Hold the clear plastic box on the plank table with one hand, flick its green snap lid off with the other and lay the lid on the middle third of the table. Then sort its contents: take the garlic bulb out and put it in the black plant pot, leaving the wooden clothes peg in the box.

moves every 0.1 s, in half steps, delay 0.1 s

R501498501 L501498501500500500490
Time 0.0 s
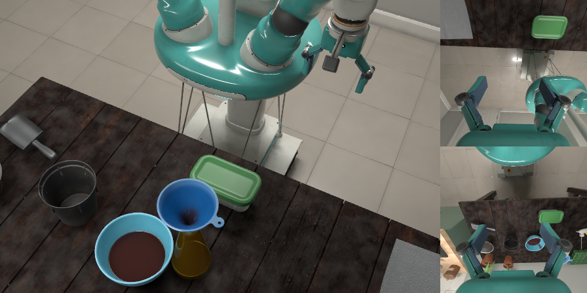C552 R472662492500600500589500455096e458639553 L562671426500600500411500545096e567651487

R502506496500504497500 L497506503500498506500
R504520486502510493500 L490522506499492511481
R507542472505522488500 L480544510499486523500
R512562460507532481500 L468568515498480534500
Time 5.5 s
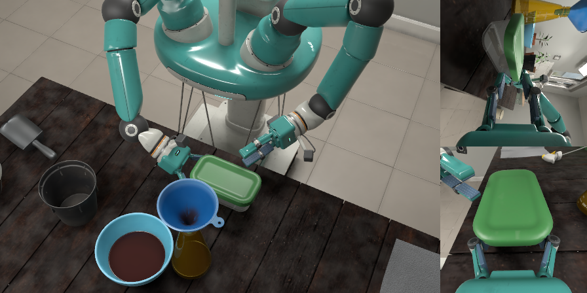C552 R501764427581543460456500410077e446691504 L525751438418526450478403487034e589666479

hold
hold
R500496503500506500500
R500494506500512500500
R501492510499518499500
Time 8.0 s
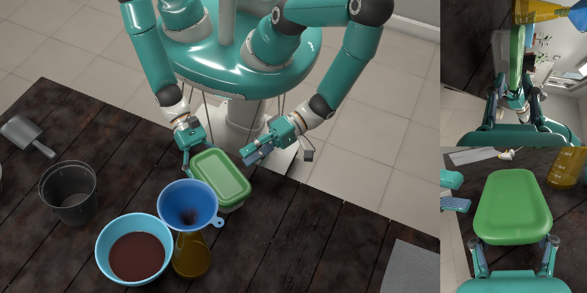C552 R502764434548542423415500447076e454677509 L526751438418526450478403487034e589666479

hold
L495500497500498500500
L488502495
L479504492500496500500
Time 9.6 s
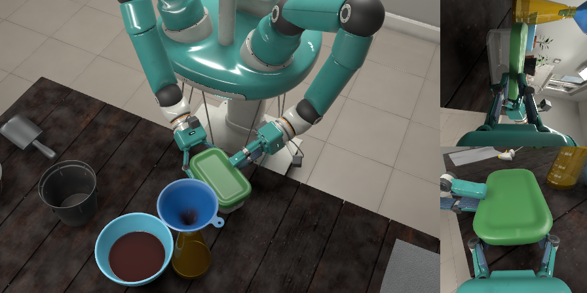C552 R502764434548542423415500447076e454677509 L518753434419526447479403485017e584669474

hold
hold
L500496500
L500492500
L500486500
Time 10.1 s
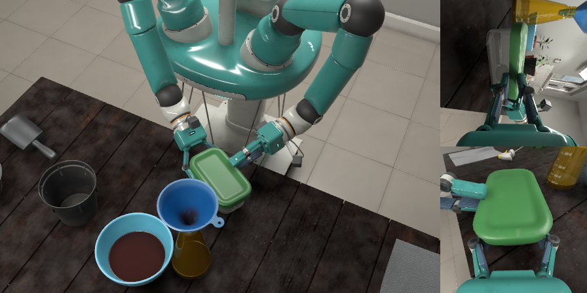C552 R502764434548542423415500447076e454677509 L518753434419526447479403485017e584669474

L499480501500500500500
L500474503
L500474500
L500480500
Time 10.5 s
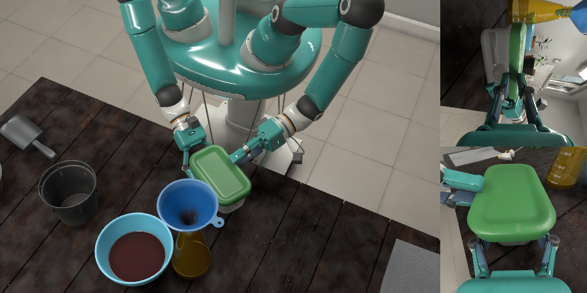C552 R502764434548542423415500447076e454677509 L518749434419526447478404485017e584666476

L500486500
L499492501
hold
hold
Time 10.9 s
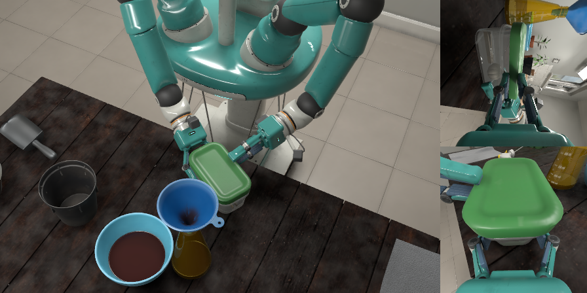C552 R502764434548542423415500447076e454677509 L518747434419526447478404485017e583663478

hold
L501490501
L501482501
R490496504500496500500 L501478499
R475494508500490500500 L503480497
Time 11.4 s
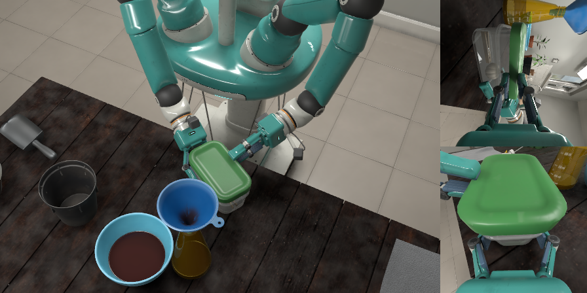C552 R502764434548542423415500447076e454677509 L518745434419526447478404485017e583662480

R454492514500482500500 L504486499500502500500
R439490519500474500500 L506492498500502497500
R426492523500468500500 L507496496500502497500
R421494525499466499500 L507498496501502499500
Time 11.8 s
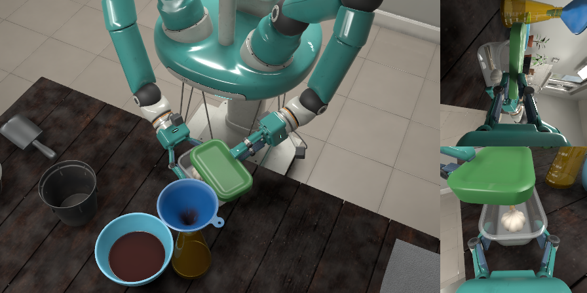C552 R489763438561542433426500433076e439677513 L519743433419527448477404485017e584659482

R419498526499466499500 L510498494503502497500
R421498525500466500500 L512498492502504496500
R429500523500468500500 L513498494502504496500
R441504521500472500500 L513500494502504496500
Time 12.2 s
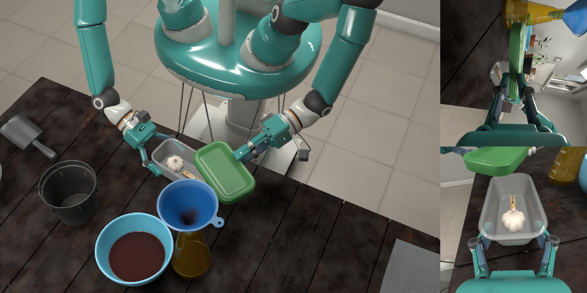C552 R474763442574542448442500418076e428681517 L521743432418530450475405484017e584659483

R461504516500480500500 L512500492502504496500
R478502509500490500520 L513500494503504495500
R493500504500496500500 L513500494503504495500
L513502494502504496500
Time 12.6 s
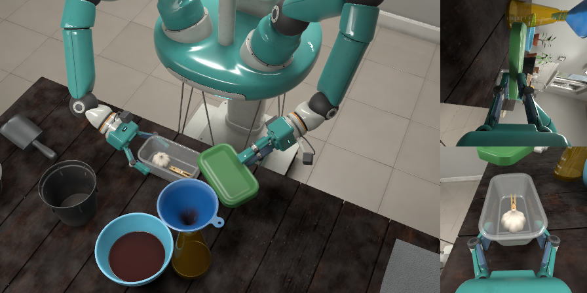C552 R466764445580542457452501412080e423686518 L524744430418534454470406483017e585658484

L513516491502506496500
R499496501499500501500 L515530490503506495500
R496490504501498504500 L516546491503506495500
R490480506505498509500 L516556491503504495500
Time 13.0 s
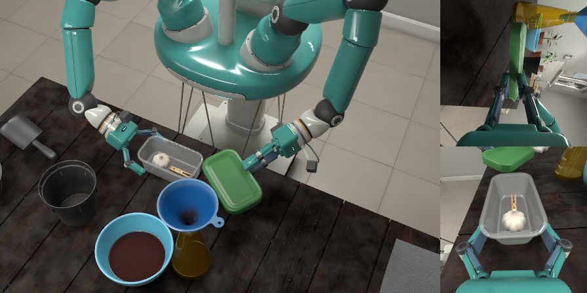C552 R466764445580543458453500412096e423686518 L527749428418538458466407483017e586661482

R485460508508498515500 L513554494502504496500
R485442510510496523496 L509544495
R490432509510492529500 L504526499
R497432505508486530491 L501512501500500497513
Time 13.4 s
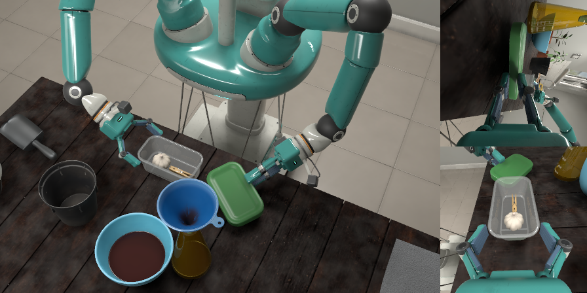C552 R462755447574555462455499411095e424677522 L529760427417540460464408483017e588669475

R503450500504476531500 L500498500502500496500
R506470498497466532496 L497490500503500492500
R509488498493458531500 L497490500506500489500
R510496499491454529495 L499494501508500488500
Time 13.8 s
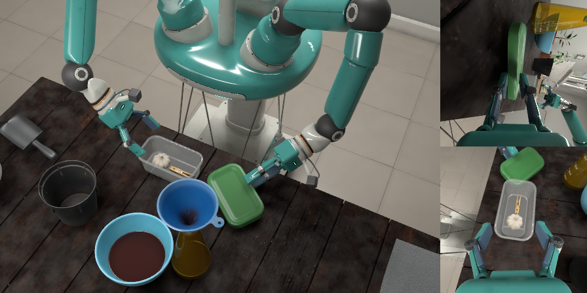C552 R463746447565572476475491404083e431669524 L529760426419544461460410481028e588669475

R511498498490452528500 L504496502505500488500
R511496498490452528496 L510496505503500489510
R510496496490454531500 L516490509506500486500
R510496496490454531495 L522482513508500485518
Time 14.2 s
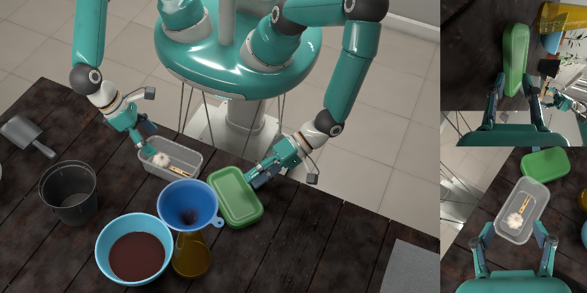C552 R465746446554584492512483402074e437671518 L530760427424553463452415477039e586665478

R511496498490454528500 L526466514506500486500
R510498496490454528495 L530450516503500492515
R510496496490454531500 L532438515502500496500
R510496496490454531496 L530436516
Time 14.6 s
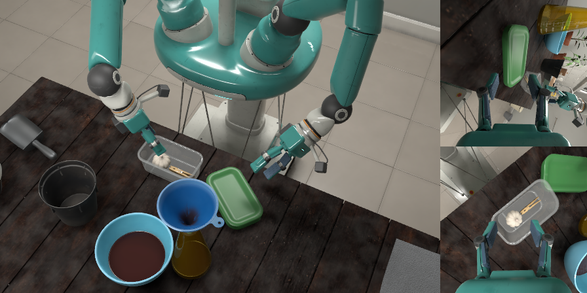C552 R467746445536593501548483414065e445672514 L536752430428560465445420474060e586657487

R510496496490454531500 L522448513
R509496495490454528500 L514464509
R509496495491454526497 L508482503
R509496495491458526500
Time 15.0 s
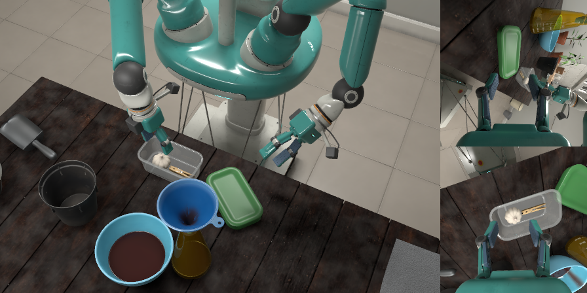C552 R469745444514599503577491437059e454671512 L540742432429561465445421474060e587650496

R507496496492470521500 L500498500
R504496499495480512500
R500496500498490507500
hold
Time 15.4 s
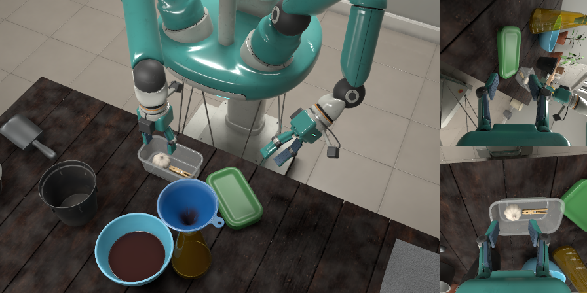C552 R470745443500600500590500456058e459670512 L540742432429561465445421474060e587650497

hold
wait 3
R500498503
hold
hold
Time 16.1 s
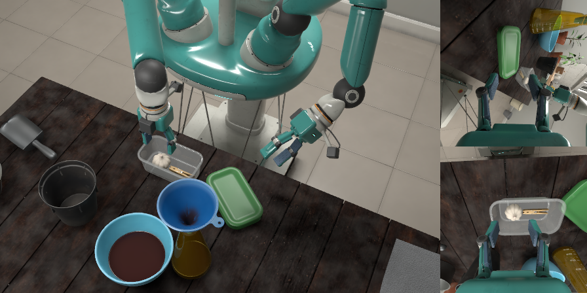C552 R470745443500600500589500455058e459669513 L540742432429561465445421474060e587650497

R500498500
hold
R501502501
R501510501
R503522500
R503536500
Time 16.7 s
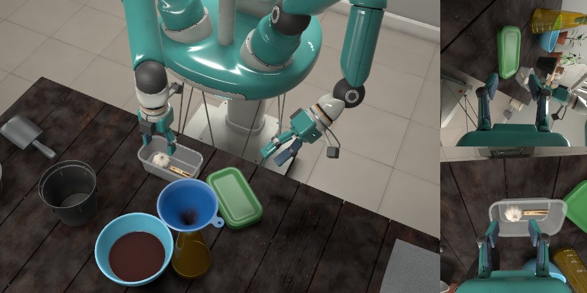C552 R470747443500600500589500455058e459670512 L540742432429561465445421474060e587650497

R503542500
R501542501
R501538501
R501532501
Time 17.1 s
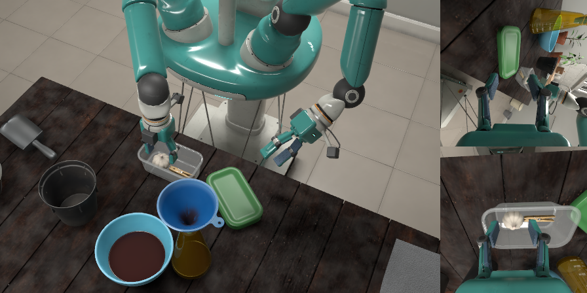C552 R470756443500600500589500455058e459673510 L540742432429561465445421474060e587650497

R501524501
R501514501
R500506500
hold
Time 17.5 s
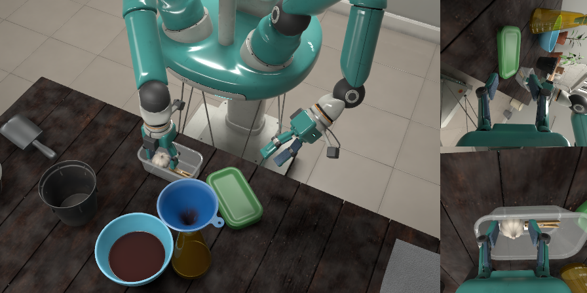C552 R471761443500600500589500455058e459675509 L540742432429561465445421474060e587650497

hold
R500498503500502500485
hold
R500496500
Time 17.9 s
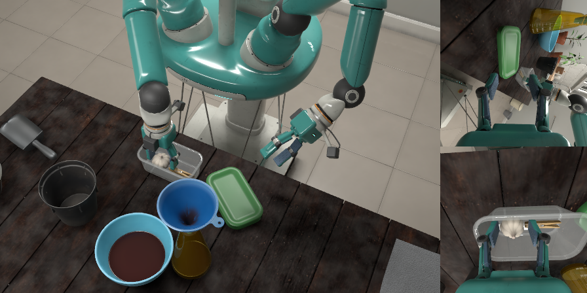C552 R471762443500600500589500455055e459675509 L540742432429561465445421474060e587650497

hold
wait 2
R501498501500500500495
hold
hold
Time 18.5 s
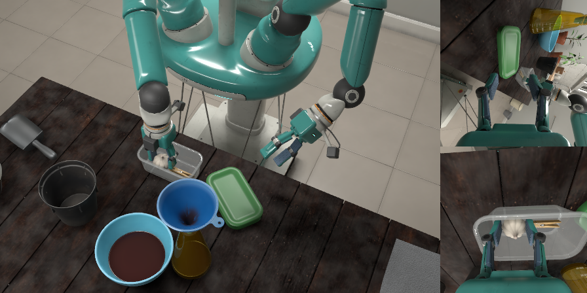C552 R471762443500600500589500455046e459675509 L540742432429561465445421474060e587650497

hold
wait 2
R499484501
R499468501
R500446500
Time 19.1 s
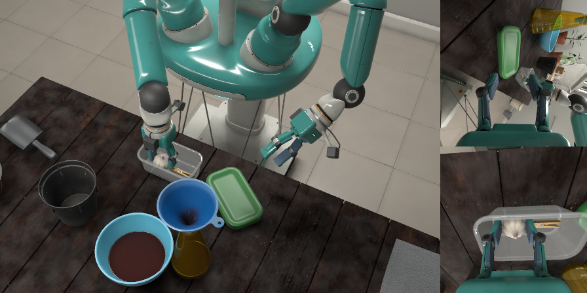C552 R470761443500600500589500455046e459675509 L540742432429561465445421474060e587650497

R497432497497498500500
R485422489494496502500
R468422483490496504500
R451426472486494505500
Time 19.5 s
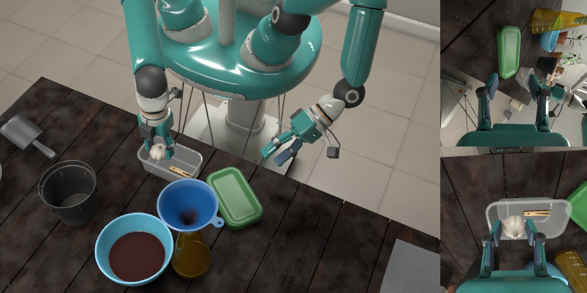C552 R469748442499600498590500456046e459670512 L540742432429561465445421474060e587650497

R440430463481492509500
R432436456478490509500
R428448455477490510500
R421464453478492509500
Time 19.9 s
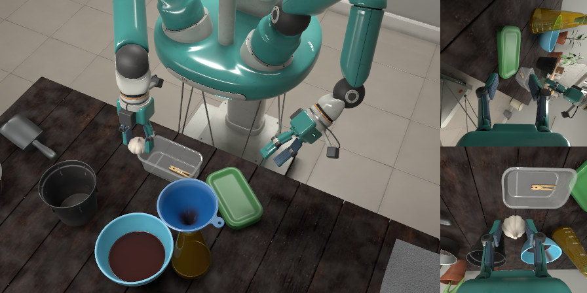C552 R457733435495599485592499461046e455667515 L540742432429561465445421474060e587650497

R417478448478492509500
R414490445478492509500
R412496447478492509500
R414498448480492507500
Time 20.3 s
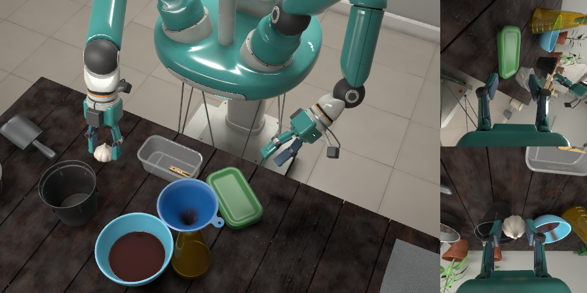C552 R439728424491595469594499467046e449671514 L540742432429561465445421474060e587650497

R422496452483494507500
R441496461487496506500
R462498475490496504500
R482498489494498502500
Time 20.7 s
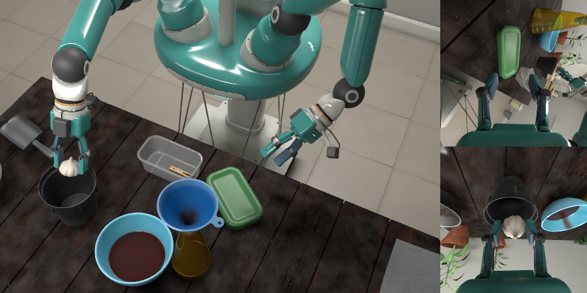C552 R423728414488590458596500472046e444682509 L540742432429561465445421474060e587650497

hold
hold
R501496501
R500498500
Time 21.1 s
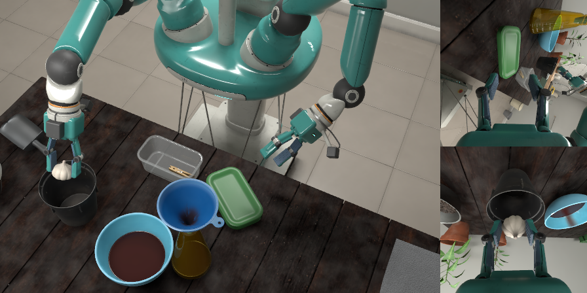C552 R420728412487588455596500473046e443683508 L540742432429561465445421474060e587650497

R500508497
R500524494
R501544489501500499500
R499560484504500499500
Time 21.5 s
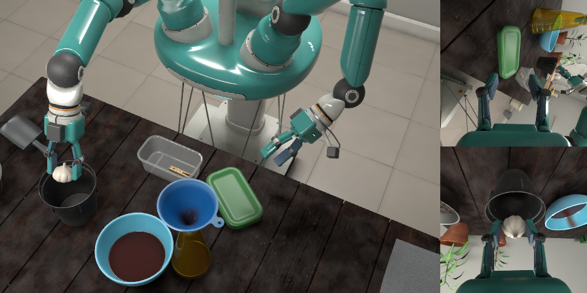C552 R420731411487589455596500473046e443685508 L540742432429561465445421474060e587650497

R499570487504500499500
R500572492504500499500
R501560499504500499500
R502550506506500498500
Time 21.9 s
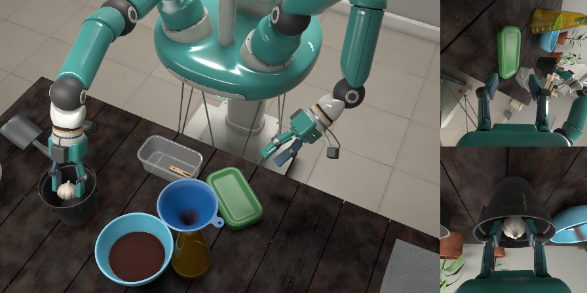C552 R420745409488590458596500473046e444697503 L540742432429561465445421474060e587650497

R502532506504500499500
R502518506503500500510
R501504504500500500509
hold
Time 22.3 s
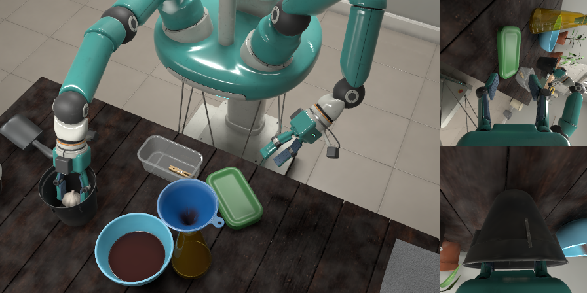C552 R421754410489592461596500473046e444700502 L540742432429561465445421474060e587650497

hold
hold
hold
hold
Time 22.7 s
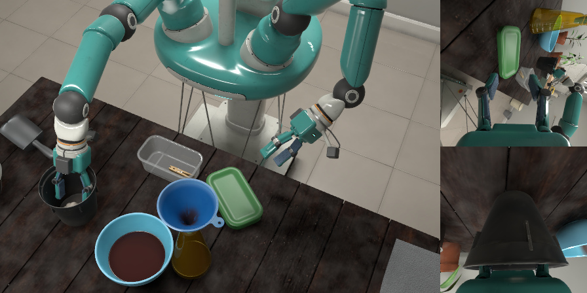C552 R420754410489591461596500473055e443699503 L540742432429561465445421474060e587650497

hold
hold
hold
hold
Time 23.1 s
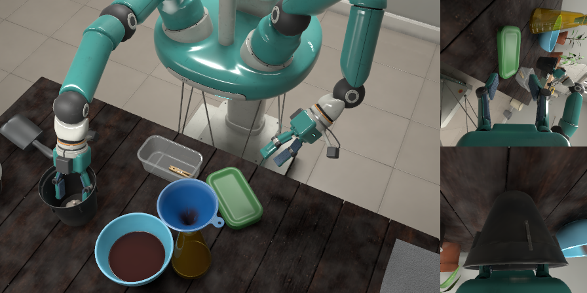C552 R421754410489591461596500473056e443699503 L540742432429561465445421474060e587650497

hold
hold
R500484497
R499468496499500501500
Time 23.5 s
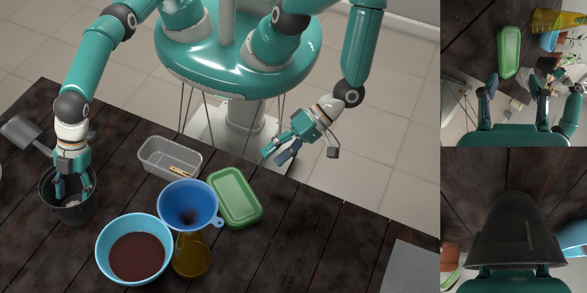C552 R420754410489591461596500473056e444700502 L540742432429561465445421474060e587650497

R500446497496500501500
R500426500494500502506
R504410510494500502500
R507406523494500502514
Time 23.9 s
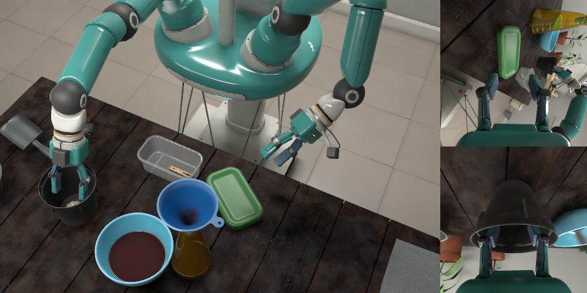C552 R420744409488590459596500473056e445698503 L540742432429561465445421474060e587650497

R511412539494500502500
R513428550
R514452546499500499500
R511472533
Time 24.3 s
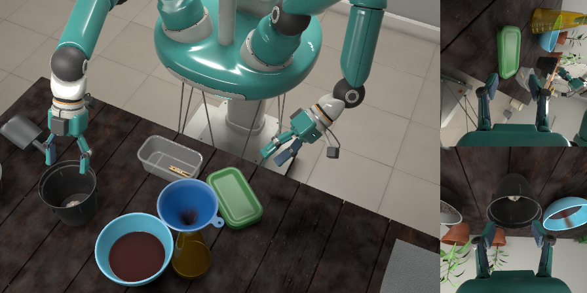C552 R422726416487588455596501473070e442675513 L540742432428561465445421474060e587650496

R506488519
hold
hold
hold
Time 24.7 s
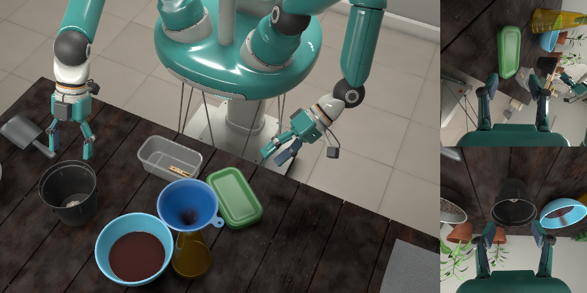C552 R424723421487588455596500473069e442669518 L540742432429561465445421474060e587650497

hold
hold
hold
hold
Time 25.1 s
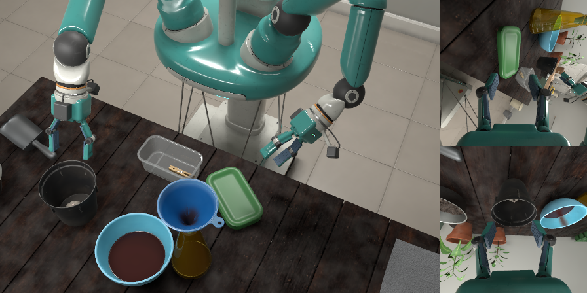C552 R424723421488589455596500473070e442669518 L540742432429561465445421474060e587650497

hold
hold
hold
hold
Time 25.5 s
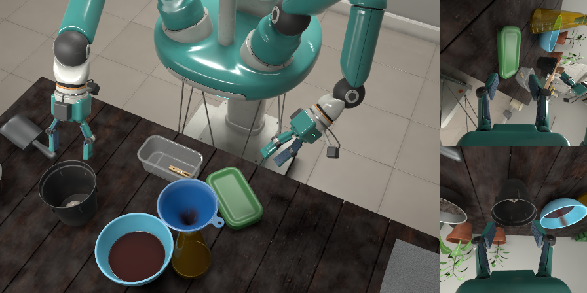C552 R424723421488589455596500473070e442669518 L540742432429561465445421474060e587650497

done
